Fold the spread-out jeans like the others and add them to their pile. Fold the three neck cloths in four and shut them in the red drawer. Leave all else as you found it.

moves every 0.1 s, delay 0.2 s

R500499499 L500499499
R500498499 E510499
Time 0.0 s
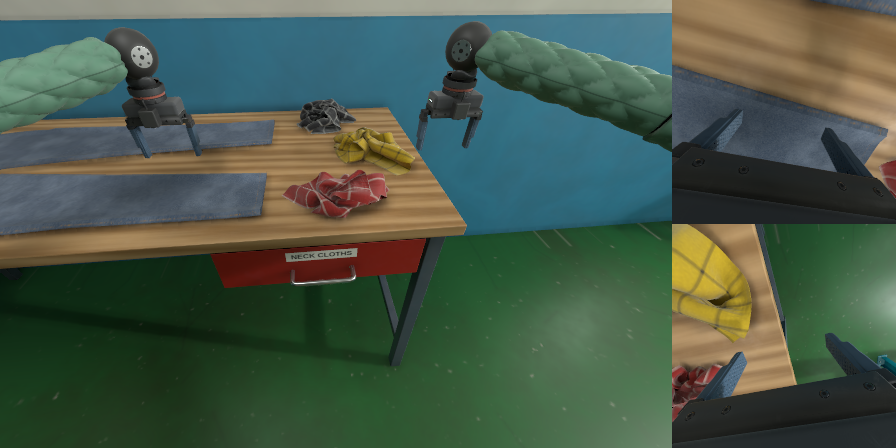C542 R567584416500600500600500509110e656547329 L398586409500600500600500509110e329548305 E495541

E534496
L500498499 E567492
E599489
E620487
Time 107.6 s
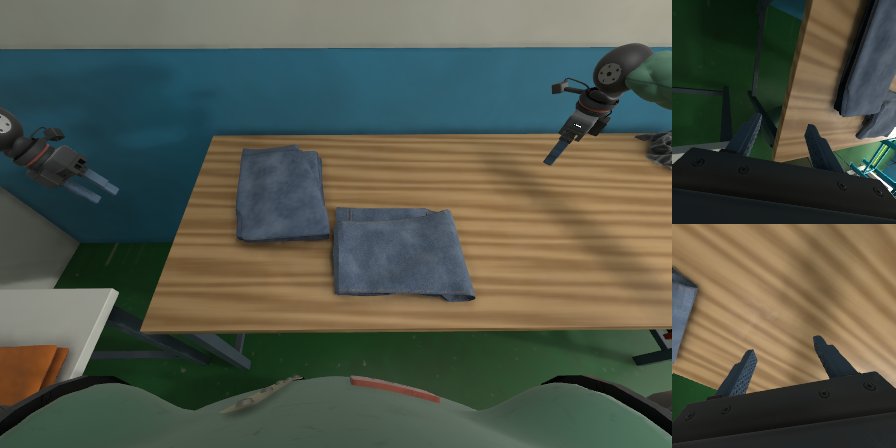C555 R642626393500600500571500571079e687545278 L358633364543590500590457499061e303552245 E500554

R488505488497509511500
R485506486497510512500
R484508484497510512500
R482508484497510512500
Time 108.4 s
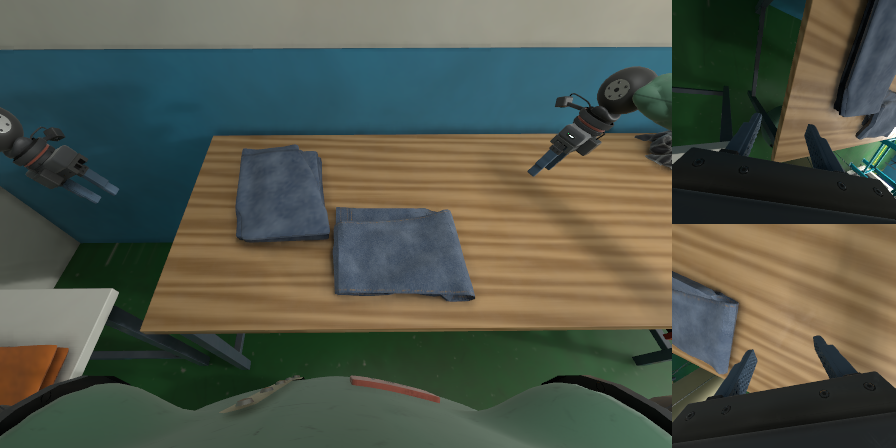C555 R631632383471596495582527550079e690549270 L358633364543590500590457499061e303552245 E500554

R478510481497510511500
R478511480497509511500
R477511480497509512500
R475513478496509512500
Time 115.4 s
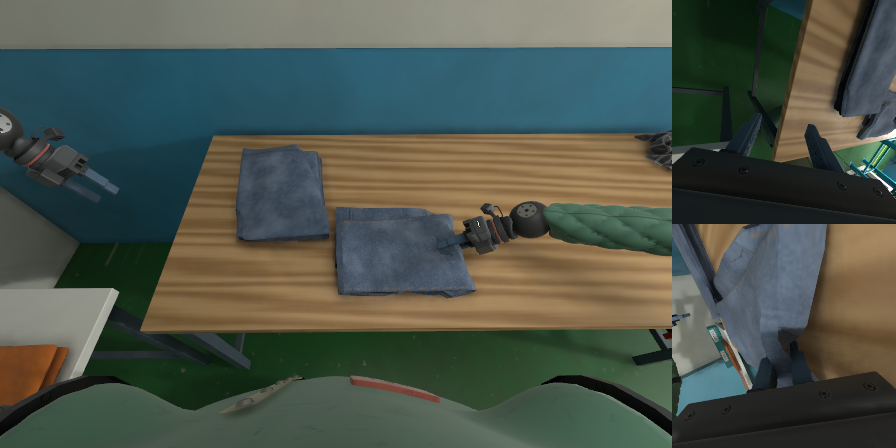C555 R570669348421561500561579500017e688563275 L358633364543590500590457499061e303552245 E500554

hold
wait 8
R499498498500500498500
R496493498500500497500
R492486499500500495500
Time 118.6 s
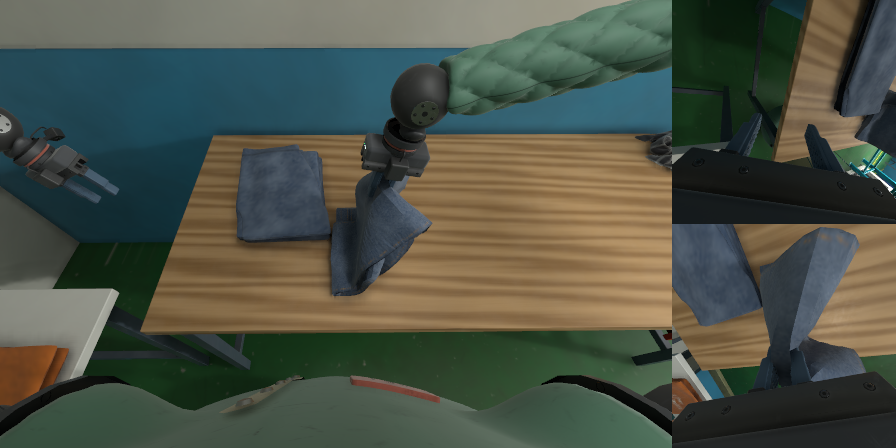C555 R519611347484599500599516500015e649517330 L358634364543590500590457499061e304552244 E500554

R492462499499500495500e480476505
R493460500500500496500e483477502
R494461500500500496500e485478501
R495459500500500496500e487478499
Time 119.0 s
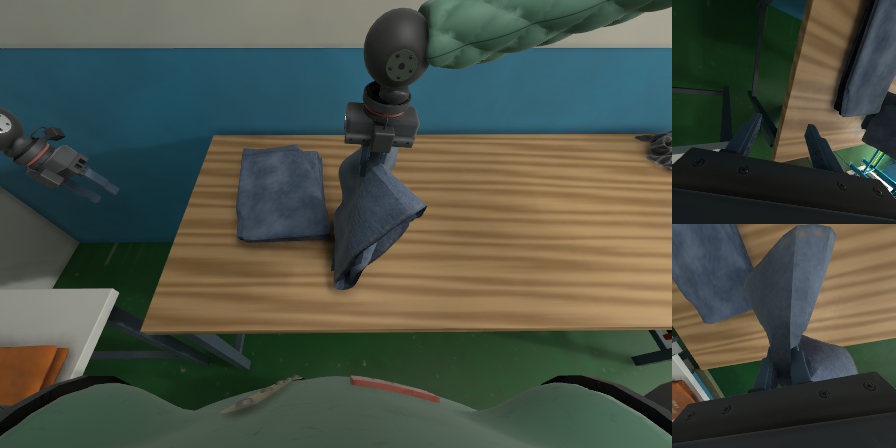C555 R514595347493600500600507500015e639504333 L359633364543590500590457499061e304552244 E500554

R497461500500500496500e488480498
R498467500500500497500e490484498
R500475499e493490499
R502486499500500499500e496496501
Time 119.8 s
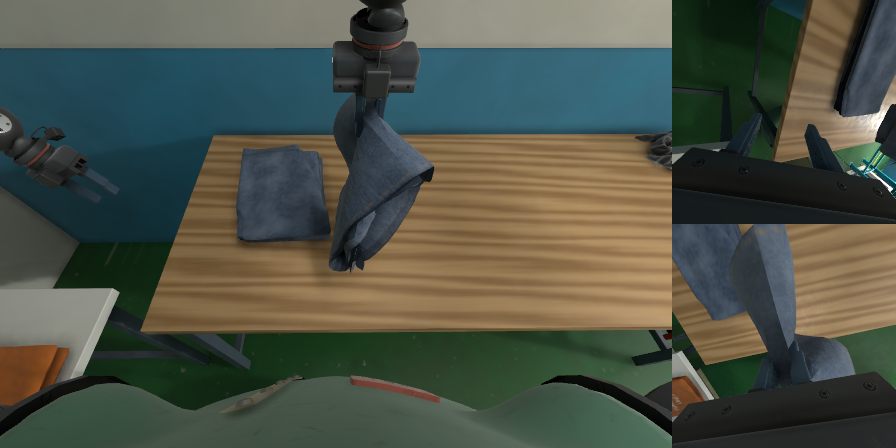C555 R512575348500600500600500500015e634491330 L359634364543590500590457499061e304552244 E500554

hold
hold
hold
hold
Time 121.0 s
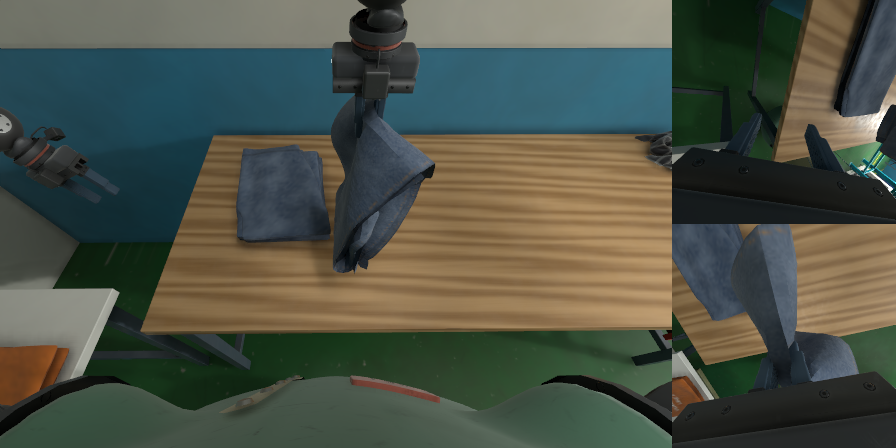C555 R512575348500600500600500500015e634491330 L359634364543590500590457499061e304552244 E500554

hold
hold
hold
hold
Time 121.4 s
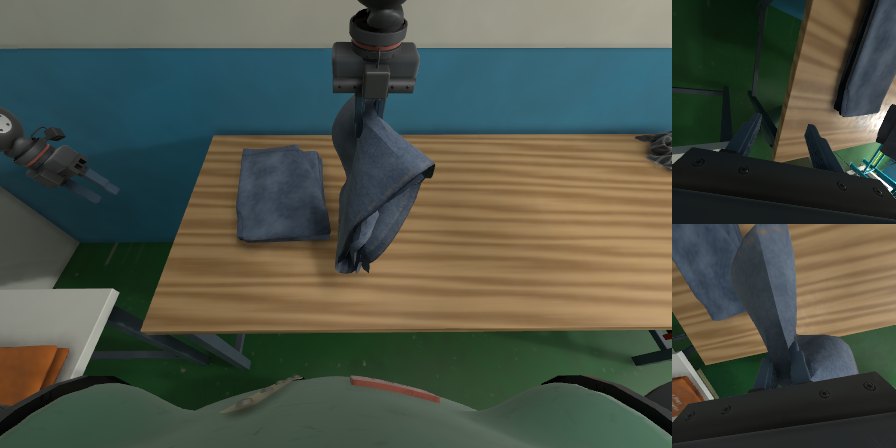C555 R512575348500600500600500500015e634491330 L359634364543590500590457499061e304552244 E500554

hold
hold
hold
hold
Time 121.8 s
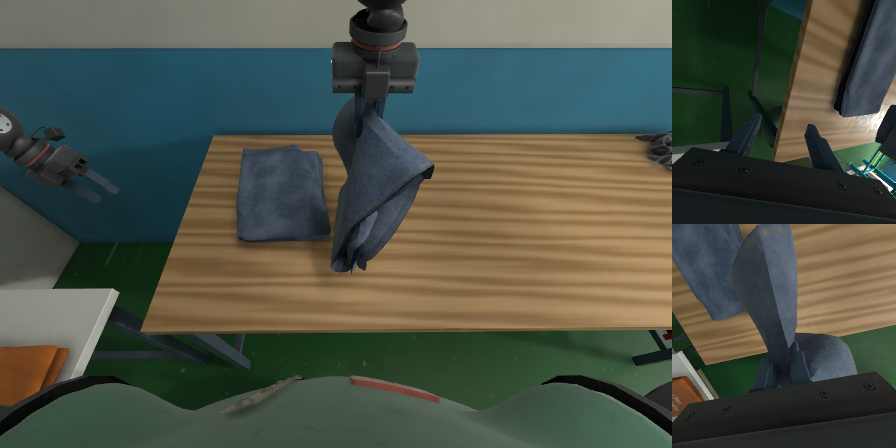C555 R512575348500600500600500500015e634491330 L359634364543590500590457499061e304552244 E500554

hold
hold
hold
hold
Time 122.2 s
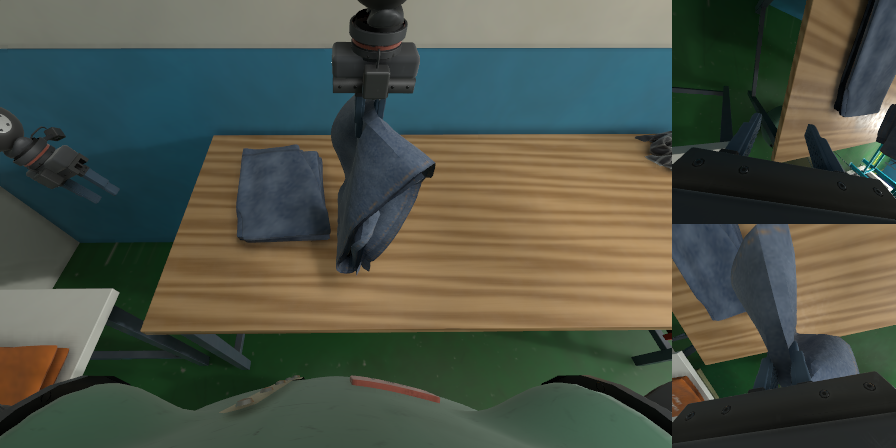C555 R512575348500600500600500500015e634491330 L359634364543590500590457499061e304552244 E500554

hold
hold
hold
hold
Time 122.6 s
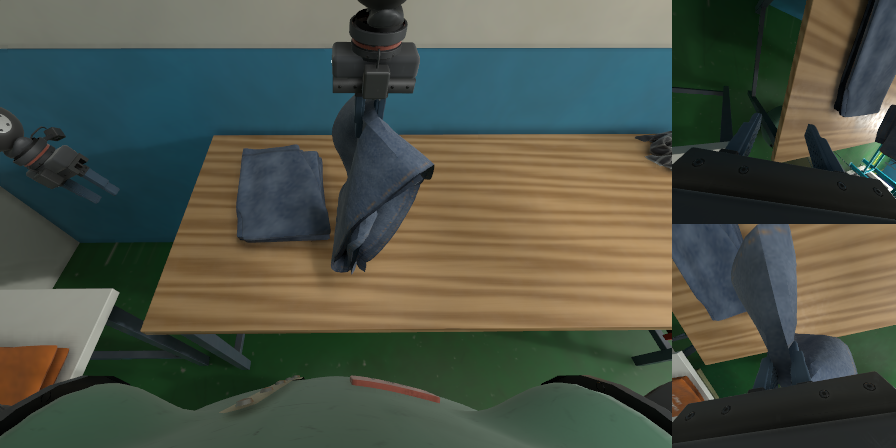C555 R512575348500600500600500500015e634491330 L359634364543590500590457499061e304552244 E500554

hold
hold
hold
hold
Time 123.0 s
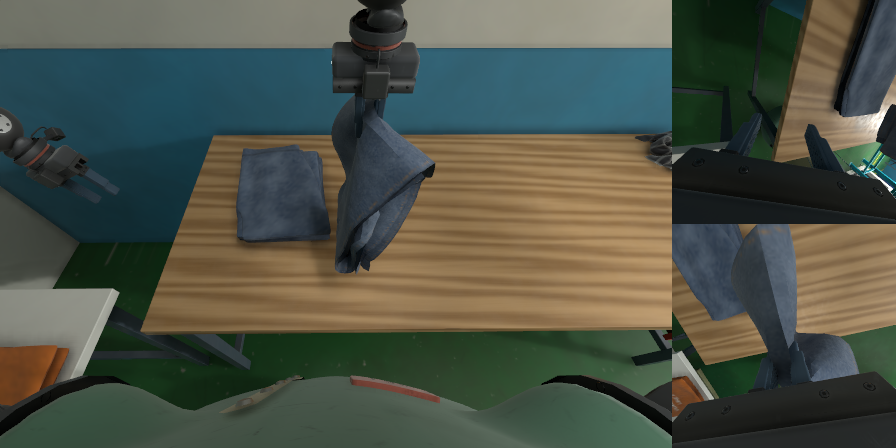C555 R512575348500600500600500500015e634491330 L359634364543590500590457499061e304552244 E500554

hold
hold
hold
hold
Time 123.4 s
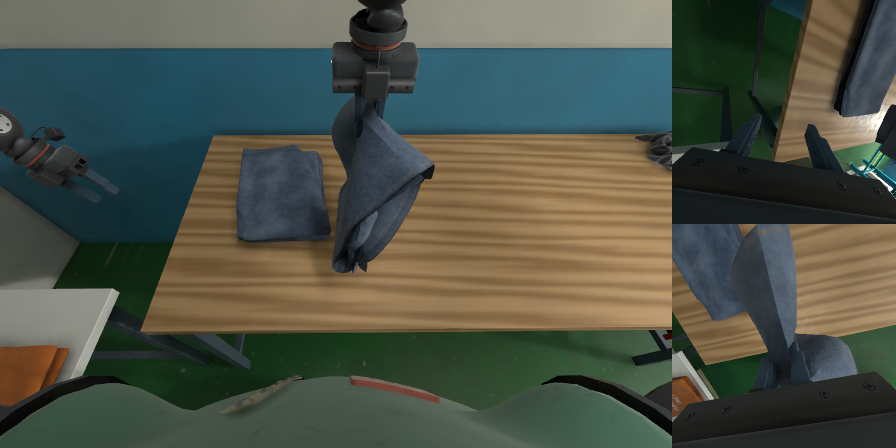C555 R512575348500600500600500500015e634491330 L359634364543590500590457499061e304552244 E500554

hold
hold
hold
hold
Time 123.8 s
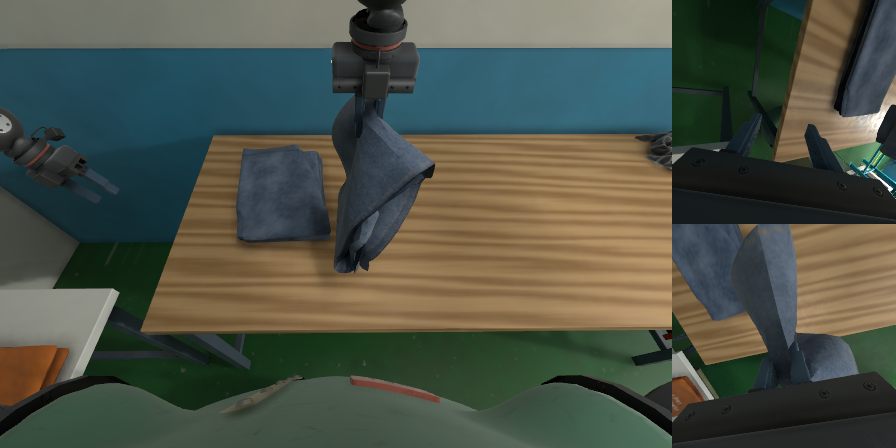C555 R512575348500600500600500500015e634491330 L359634364543590500590457499061e304552244 E500554

hold
hold
hold
hold
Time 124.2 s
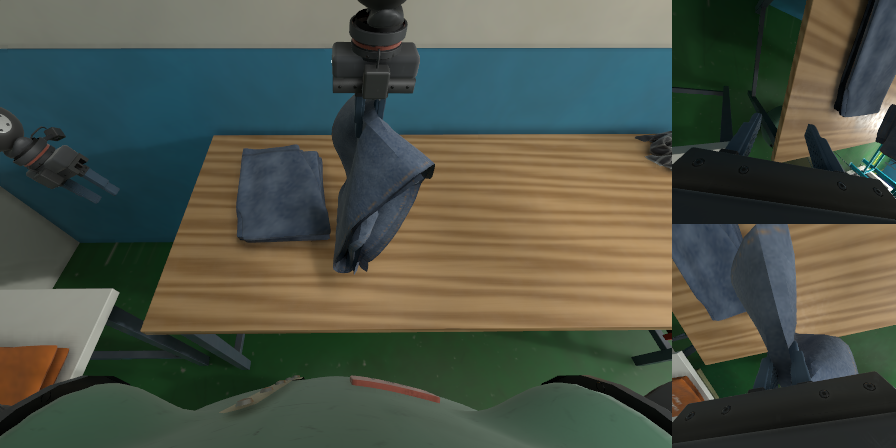C555 R512575348500600500600500500015e634491330 L359634364543590500590457499061e304552244 E500554

hold
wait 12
R497496504500497500500
R493495511500494500500
R487495518500491500500
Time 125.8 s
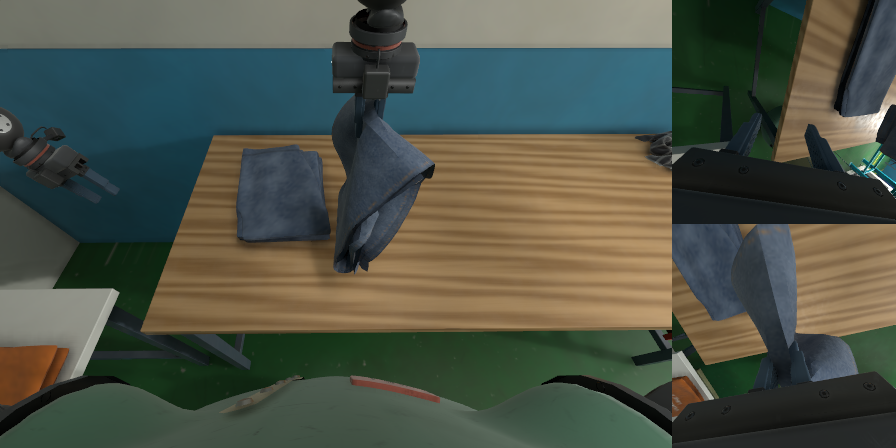C555 R512575348500600500600500500015e634491330 L359634364543590500590457499061e304552244 E500554

R483495522500488500500e477504517
R483495523500487500500e476504517
R483494523500487500500e478506517
R484494523500487500500e477507517
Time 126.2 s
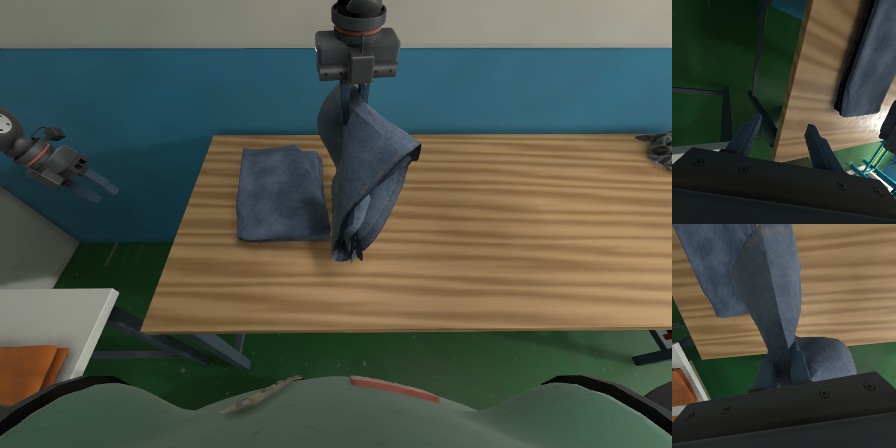C555 R505574357500600500599500516015e628492335 L359634364543590500590457499061e304552244 E500554

R484494523500487500500e476508517
R484495523501487500500e477508517
R483495523501487500500e476509517
R483495523500487500500e476509516
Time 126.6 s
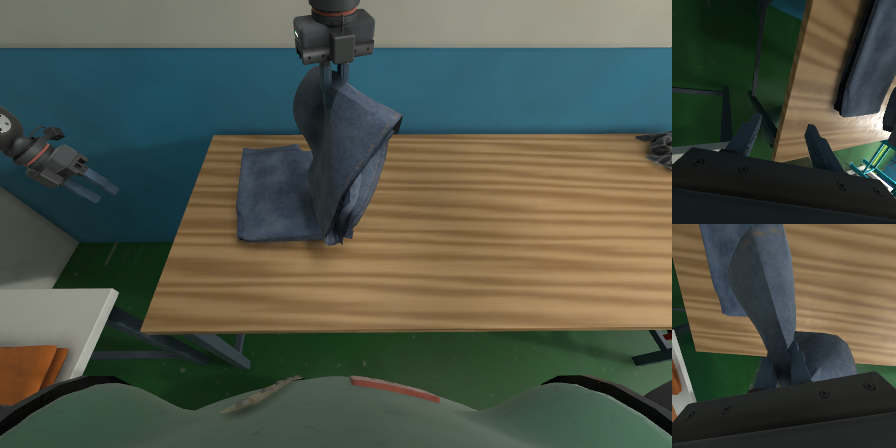C555 R497573367500600499594500534015e620494341 L359633363543590500590457499061e304552244 E500554

R484497523500487500500e476511516
R484496524501487500500e476510515
R485496523501487501500e476509514
R485497522500487501500e476510514
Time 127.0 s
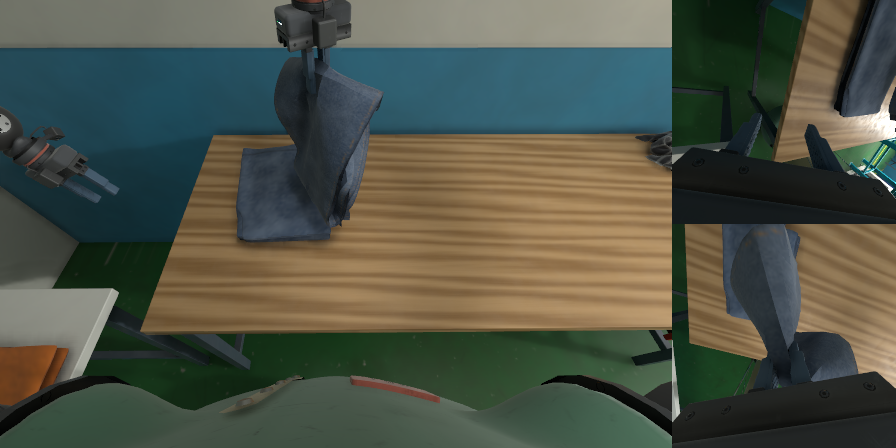C555 R490573378500600499585500552015e612497346 L359633363543590500590457499061e304552244 E500554

R485496521500487500500
R485496521501487500500
R485497522501487500500
R484497522500487500500
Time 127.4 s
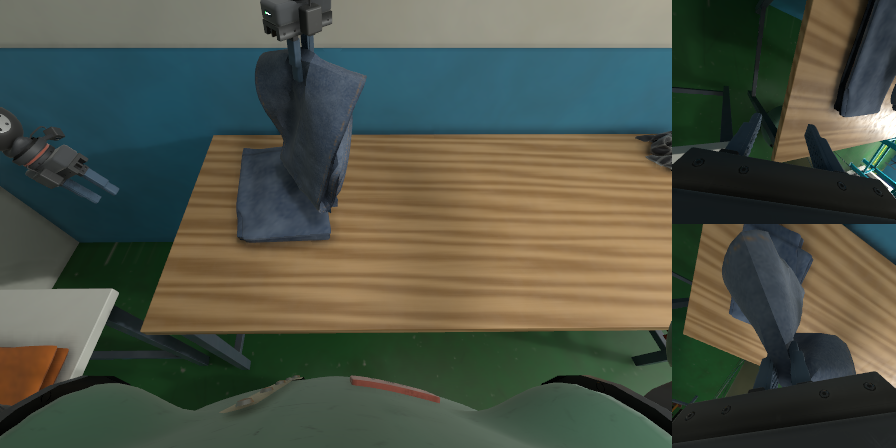C555 R482573389500600499574501568015e604500351 L359633363543590500590457499061e304552243 E500554

R485496522500487500500e472510512
R485497522501487500500e472509511
R486496521501487500500e473510510
R486496521501487500500e472511510
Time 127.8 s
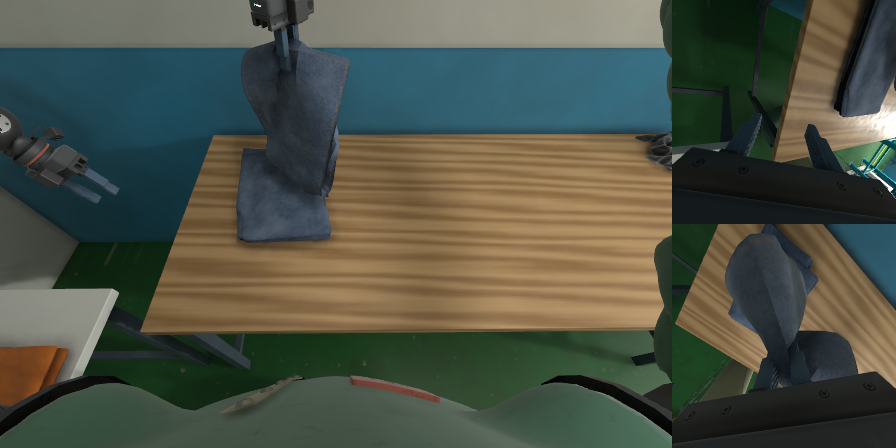C555 R475573399500600499559501581015e595504355 L359634363543590500590457499061e305552243 E500554

R487497522501487500500e472513510
R487497523500486500500e471513510
R487497523500487500500e470512509
R487496523501487501500e469512509
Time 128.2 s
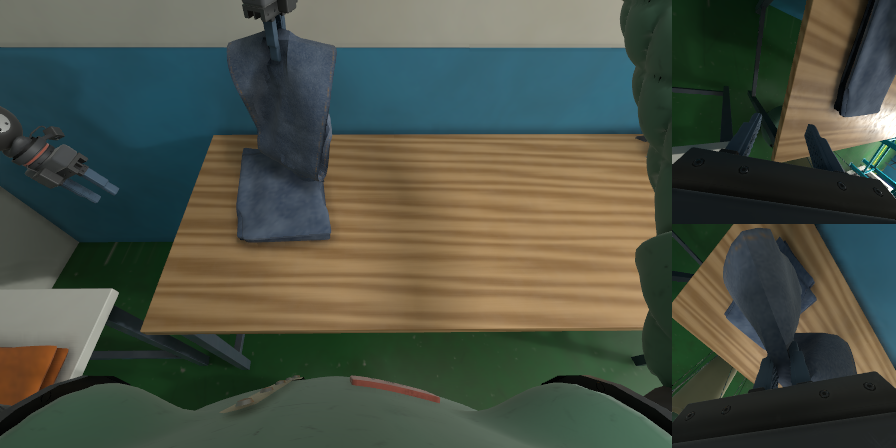C555 R469573409500600500542500591015e587507358 L359633363543590500590457499061e305552243 E500554

R488497523501487500500e470514508
R490497524501487500500e469515508
R490499525500487500500e467515507
R490502525500487500500e466515506
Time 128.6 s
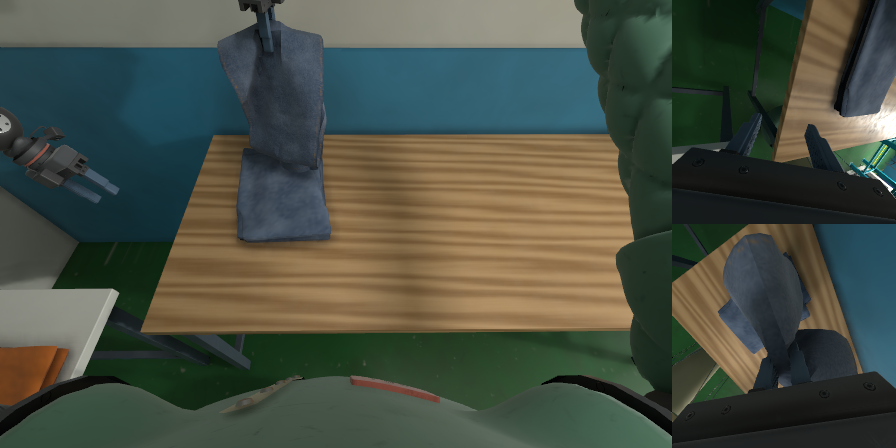C555 R463573420500600499523501597015e578511361 L359634363543590500590457499061e305552243 E500554

R490503526501486500500e465516506
R491504526501487500500e465517505
R492504526501487500500e464518504
R494503520501490500500e468516503
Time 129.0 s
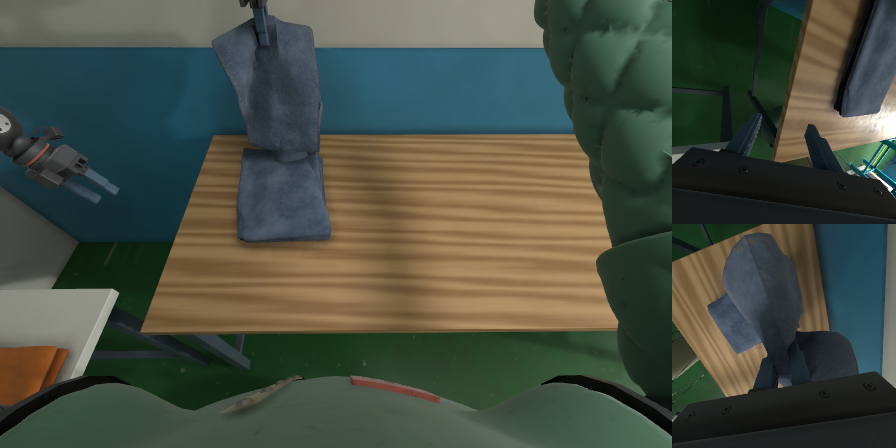C555 R458575432500600499503501600015e568516363 L359634363543590500590457499061e305552243 E500554

R496501514501493501500e473512502
R499498506
R501497500500498500500
hold
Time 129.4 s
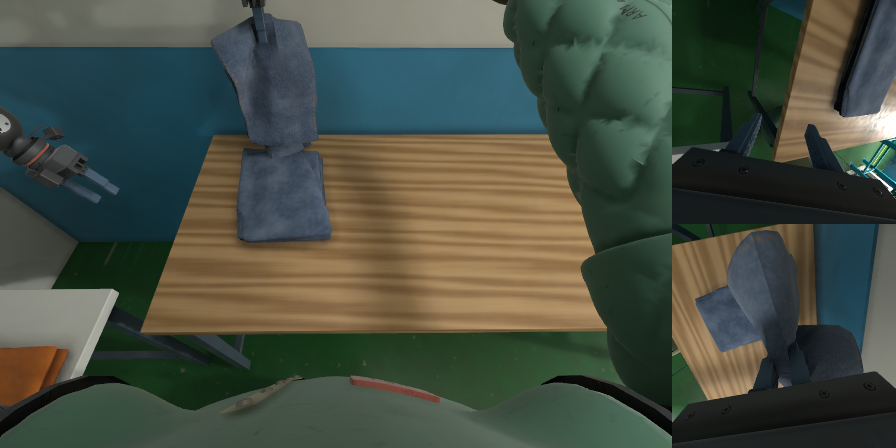C555 R455578440500600500490500600015e559520364 L360633363543590500590457499061e305552243 E500554

hold
R501497499501500500500
hold
hold
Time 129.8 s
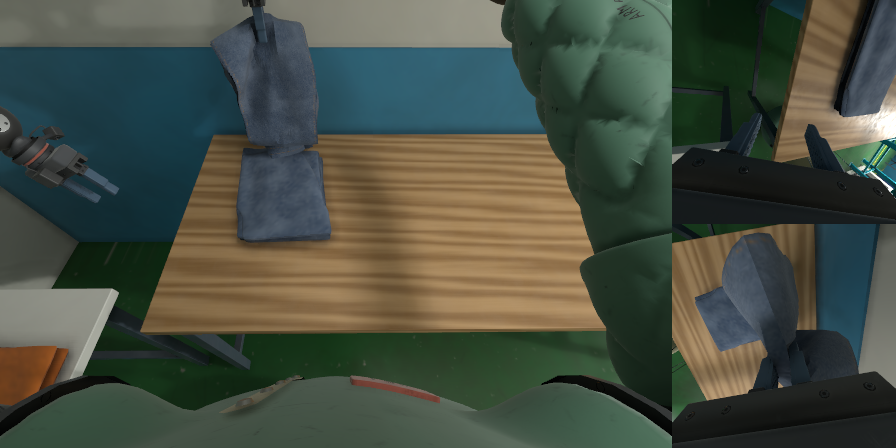C555 R455578441500600499489501599015e558520364 L360633363543590500590457499061e305552243 E500554

hold
hold
hold
hold
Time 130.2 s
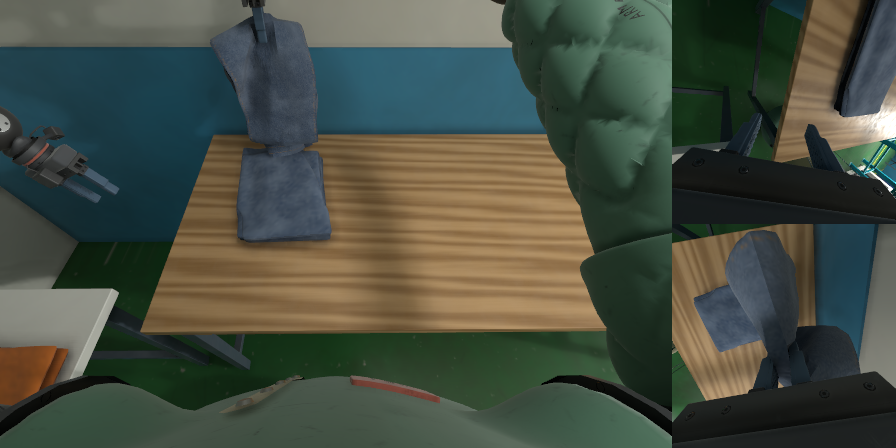C555 R455578441500600500490500599015e558520364 L360633363543590500590457499061e305552243 E500554

hold
hold
hold
hold
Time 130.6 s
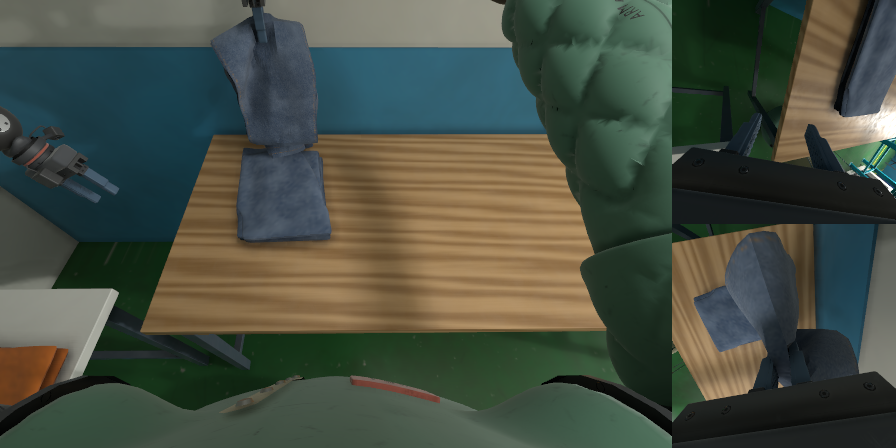C555 R455578441500600500490500599015e558520364 L360633363543590500590457499061e305552243 E500554

hold
hold
hold
hold
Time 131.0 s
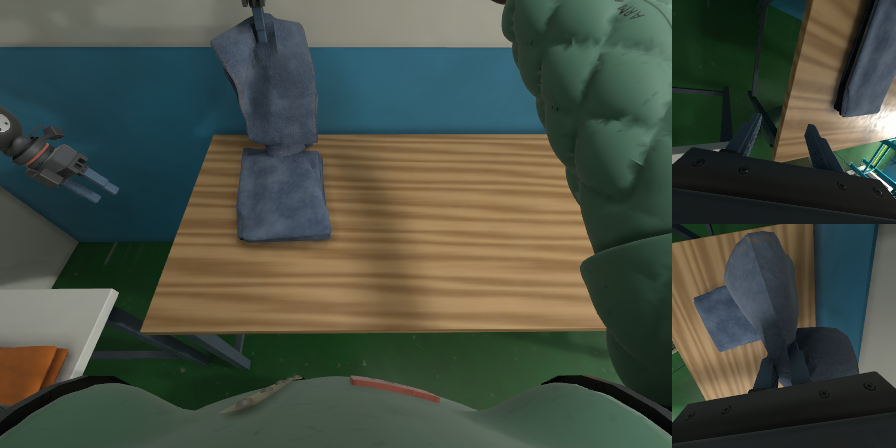C555 R455578441500600500490500599015e558520364 L360633363543590500590457499061e305552243 E500554

hold
hold
hold
hold
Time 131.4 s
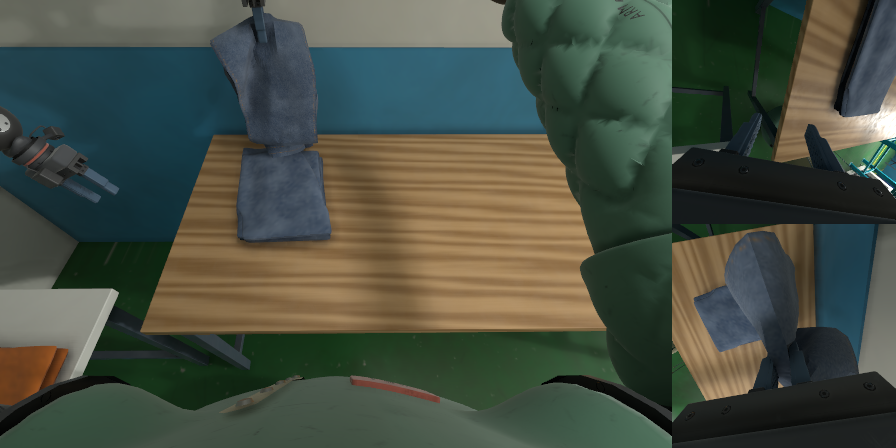C555 R455578441500600500490500599015e558520364 L360633363543590500590457499061e305552243 E500554

hold
hold
hold
hold
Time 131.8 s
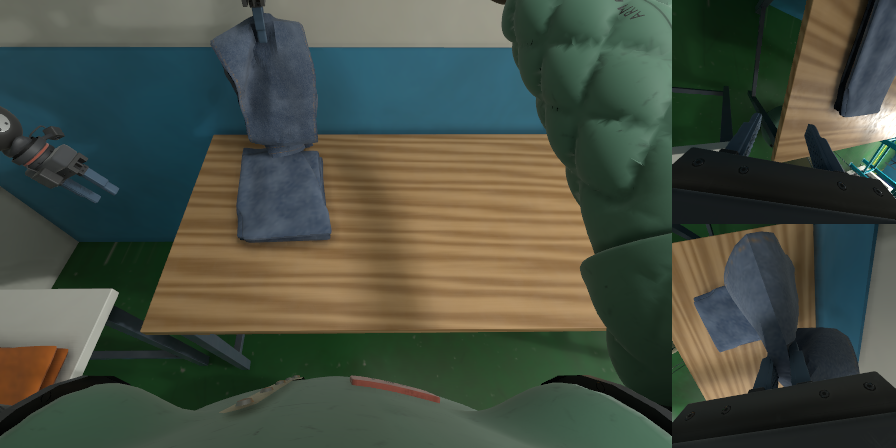C555 R455578441500600500490500599015e558520364 L360633363543590500590457499061e305552243 E500554

hold
hold
hold
hold
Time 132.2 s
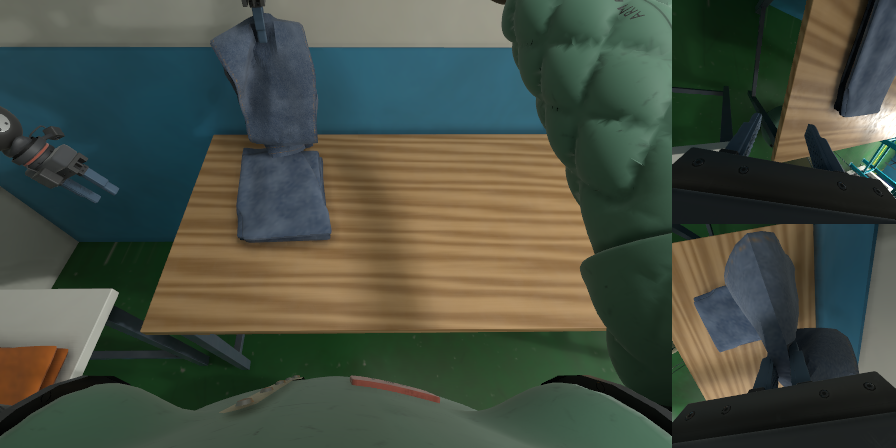C555 R455578441500600500490500599015e558520364 L360633363543590500590457499061e305552243 E500554

R503488499
R505480500
R506474501
R506473503
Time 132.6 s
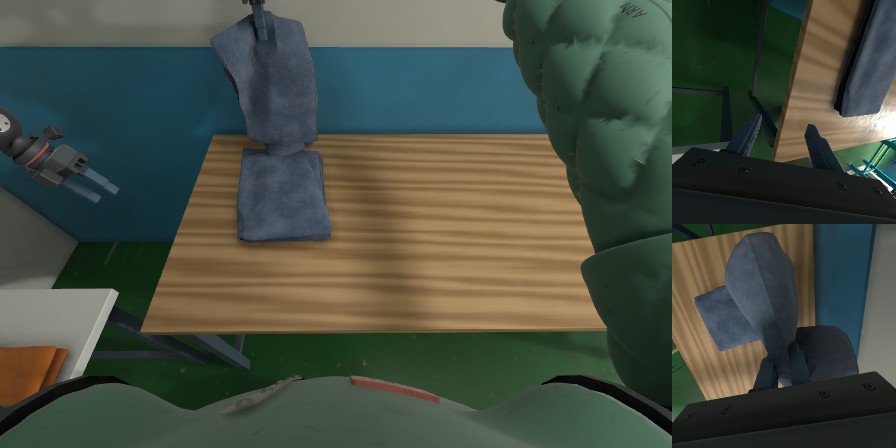C555 R456575441500600500490500599015e559519364 L360633363543590500590457499061e305552243 E500554

R506479507
R506489511e478503500
R505497517e472508501
R504501521e468513501
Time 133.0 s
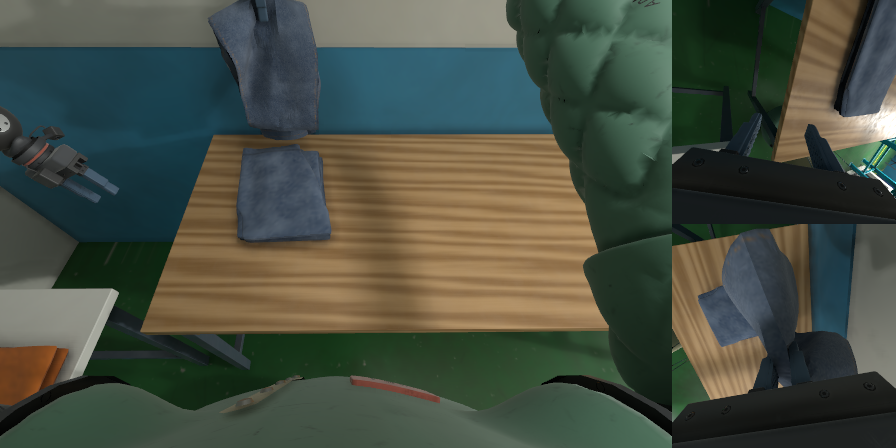C555 R458567444500600500490500599015e558516363 L360633363543590500590457499061e305552243 E500554

R503506514e472516502
R502510504e481514502
R502514499e485515502
R502519497501500500500e488518502
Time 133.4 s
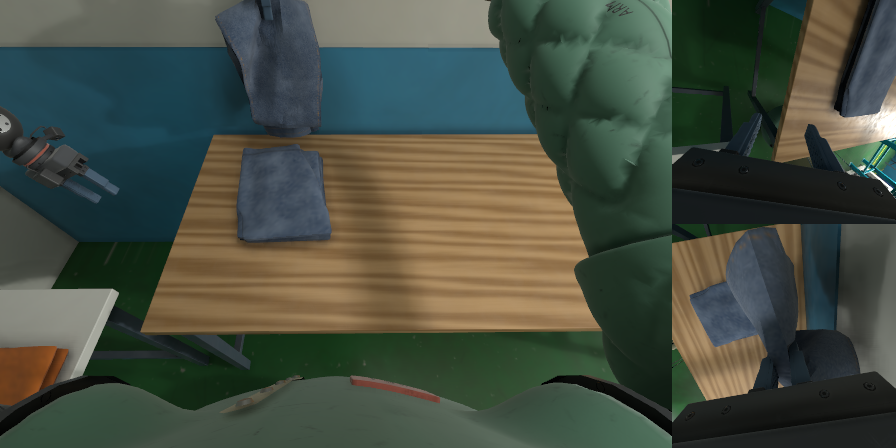C555 R459570451500600500490500599015e553519363 L360634363543590500590457499061e305552243 E500554

R502520492503500500500e495515503
R502520486505500500500e505510502
R502518481506499501500e511509502
R502518477507499501500e512507502
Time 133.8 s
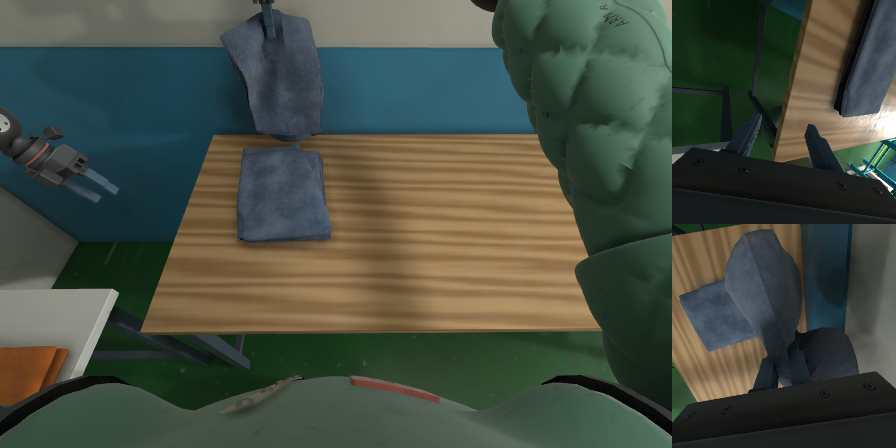C555 R459580449500600503490497599015e556522364 L360633363543590500590457499061e305552242 E500554

R502518475508500501500e513505501
R503519474508500501500e514505500
R503520473508499501500e512505500
R502519473508500501500e509504500
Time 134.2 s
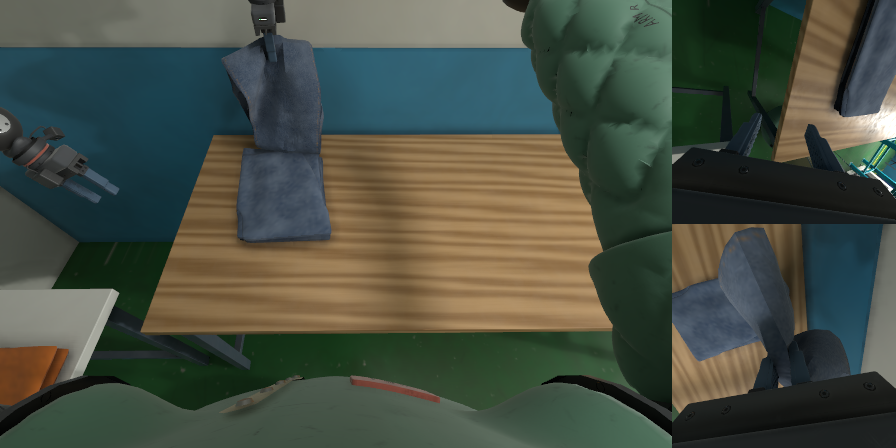C555 R459590440499599514490486598015e567522364 L360633363543590500590457499061e305552243 E500554

R503521471509500501500e509503500
R503521471509500501500e507504500
R503522471509500501500e503506501
R503522471509500501500e502505501
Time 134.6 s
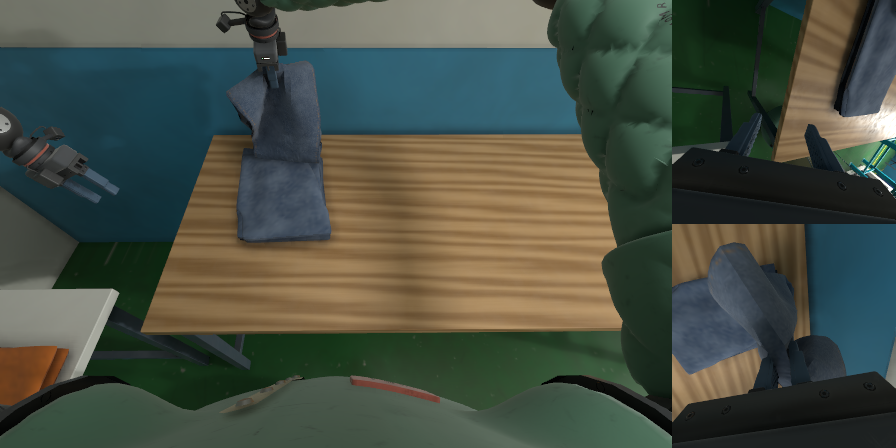C555 R460600428497596527490473596015e576521364 L359634363543590500590457499061e305552243 E500554

R503523470510499501500e500504501
R503523470510499501500
R503522470509500501500
R504523469509500501500
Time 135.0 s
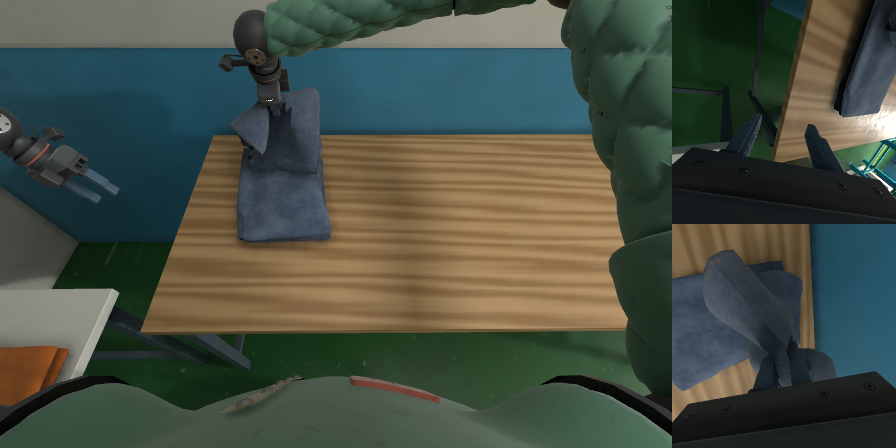C555 R460611416495591540490460591015e580521363 L359634363543590500590457499061e305552243 E500554

R503523470510500501500
R503524469510500500500e489512504
R503524469510500500500e486512504
R503524469509501501500e487518505
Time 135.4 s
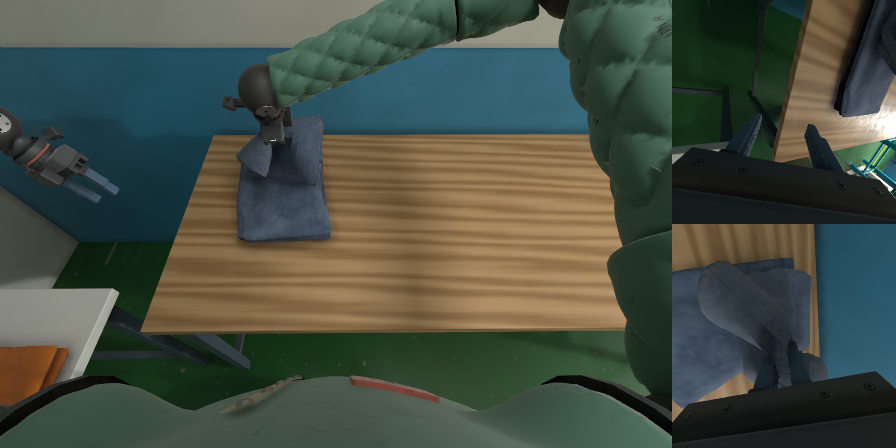C555 R461622403494585553491447584015e581524364 L359633363543590500590457499061e305552243 E500554

R503525468509501501500e485521505
R503524469510500501500e484522505
R503524469510500501500e484524505
R503520472509500501500e482522504
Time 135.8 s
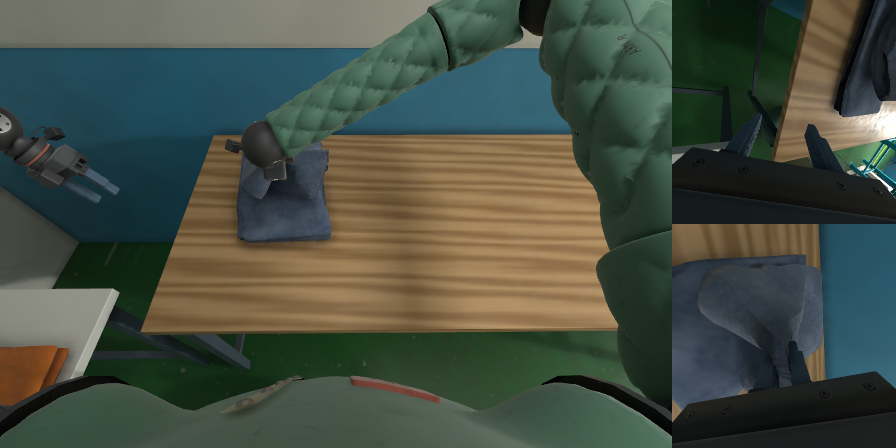C555 R462634390493577564492436576015e577529366 L359633363543590500590457499061e305552244 E500554

R503520472508500500500
R502516476507500500500
R502514478506500501500
R503513479506500501500
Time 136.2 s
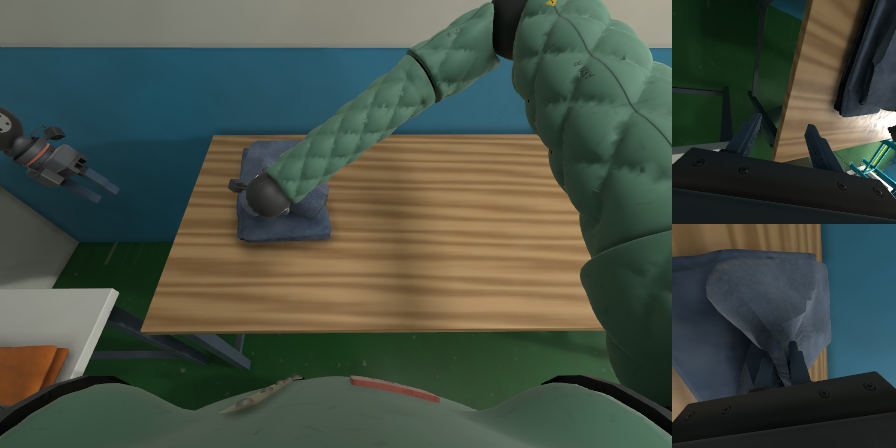C555 R463644379492568573493426567015e571539367 L359633363543590500590457499061e305552244 E500554

R503509484504500500500
R502505489502500500500e488508500
R501502493501500500500
hold
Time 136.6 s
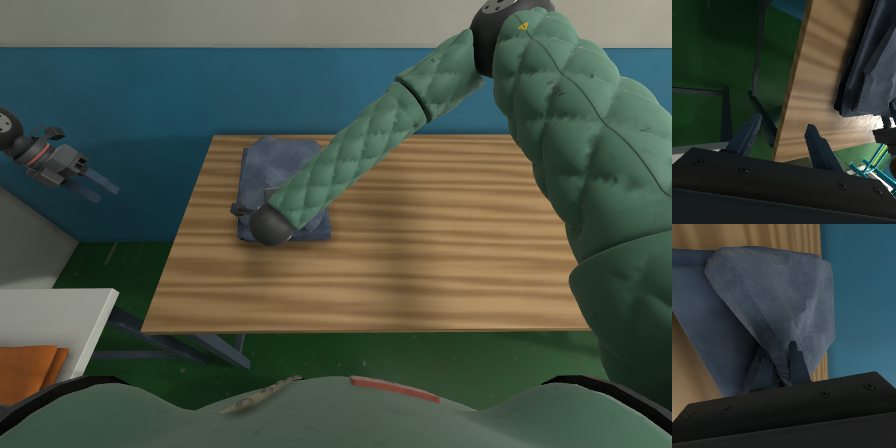C555 R463649372492562578494422562015e567546368 L359633363543590500590457499061e305552244 E500554

hold
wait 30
R502500496
R502501492501500500500
R502503488502500500500
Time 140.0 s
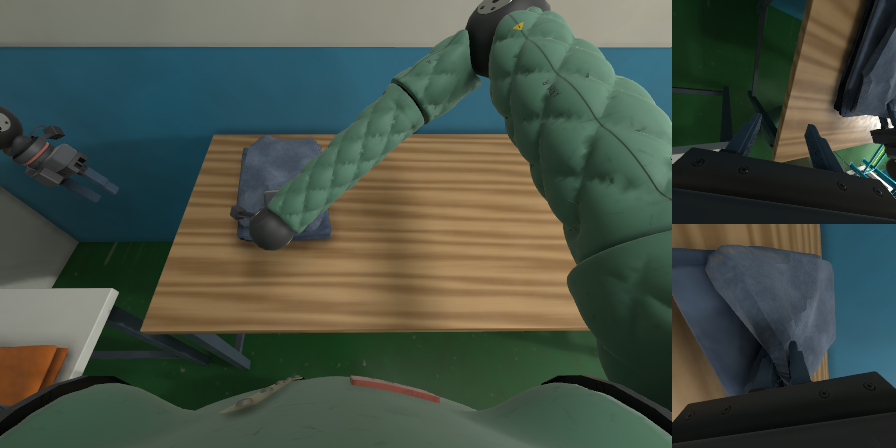C555 R463649371492561579494421561015e565546368 L359633363543590500590457499061e305552244 E500554

R502505486502500500500
R503507486502500500500
R503508487502500500500
R502507489
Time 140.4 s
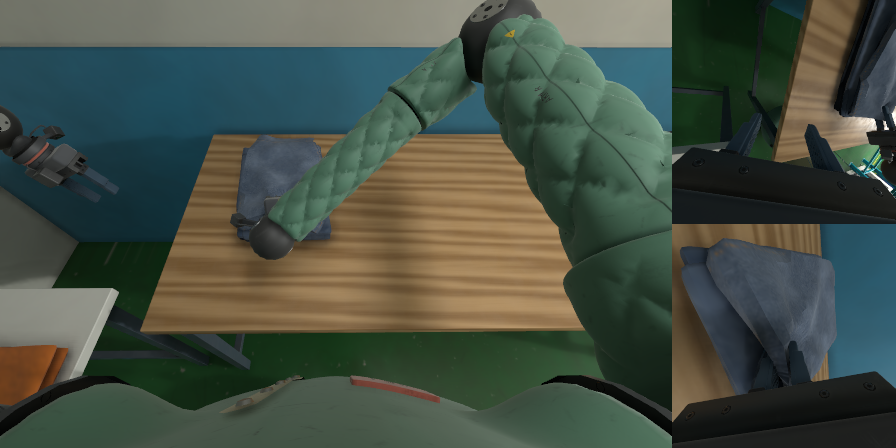C555 R464651367491559580494419559015e563549368 L359633363543590500590457499061e305552244 E500554

R502506491e493506500
R502503494500500499500
hold
hold
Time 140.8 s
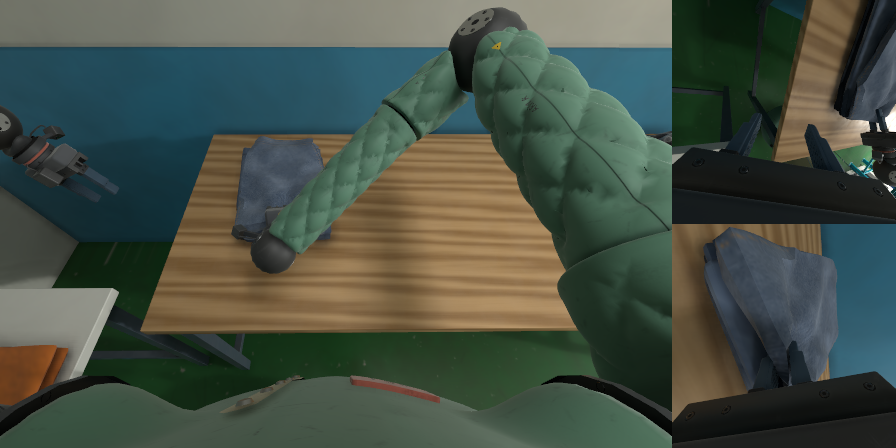C555 R464654363491557582494418556015e560552368 L359633363543590500590457499061e305552244 E500554

hold
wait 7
R502501498498501500510
R502501497498501500508
R502500497498500500524
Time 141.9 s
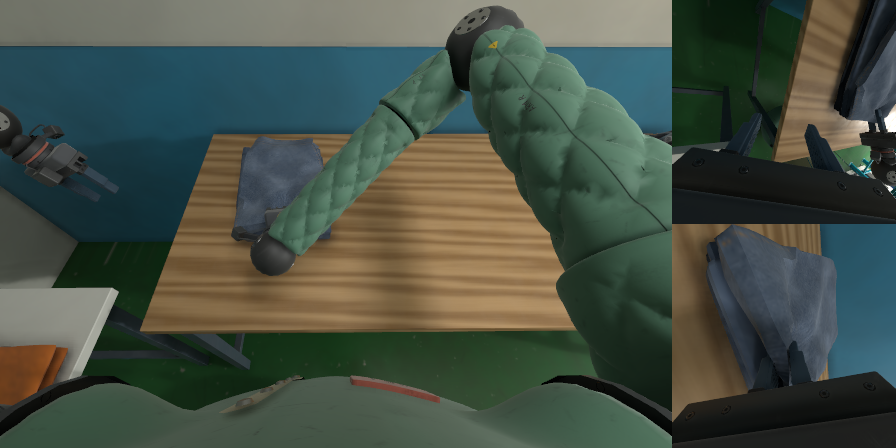C555 R464654363491556582494417556015e559552368 L360633363543590500590457499061e305552244 E500554

R502499498
R502498498499500500524
R503501492
R503503487497500500510
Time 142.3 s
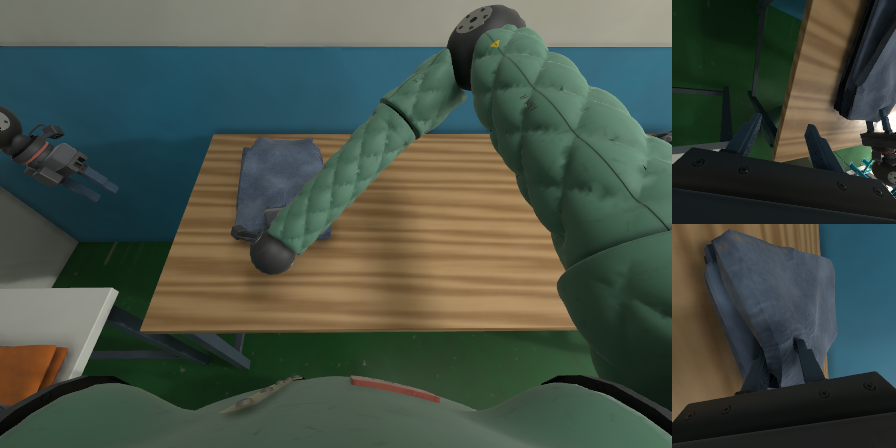C555 R464652364491556583494417555041e560552368 L359633364543590500590457499061e305552244 E500554

R504500478
R506499468496500499507e495506500
R507492463495501499500e495503500
R508484462495501500500e498500500
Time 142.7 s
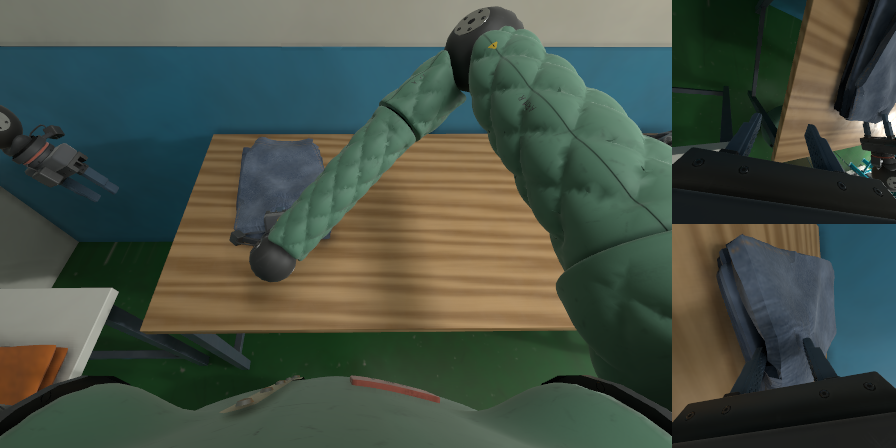C555 R465652357491557582494418556055e559552368 L359633364543590500590457499061e305552244 E500554

R514482471493502500500e510497500
R521482486489505500500e527492500
R531482496486508500500
R541482499485509500503
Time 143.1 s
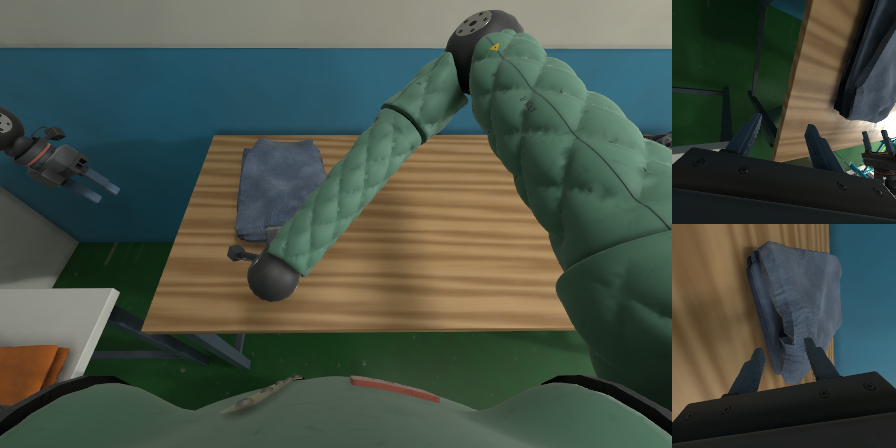C555 R469647344493564577495423564055e560553368 L360634364543590500590457499061e305552244 E500554

R548482500486508501500e565485492 Le500501507
R553482499485508501504e570482487
R552483499485509500500e568485483
R551485500485509500500e568485479
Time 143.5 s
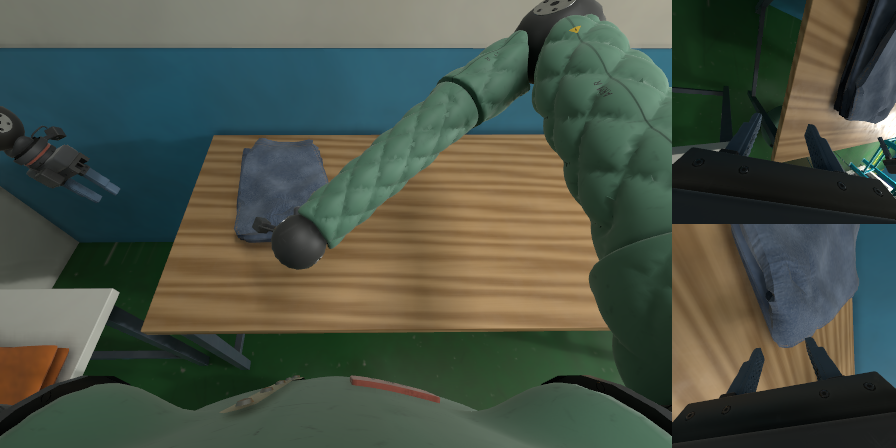C555 R487640343501579561504439579059e584547366 L359633364543590500590457499061e305552244 E500554

R544489502486510501500e560490478
R539490504487511503500e555493476
R535493507489512504500
R533493512490513504500
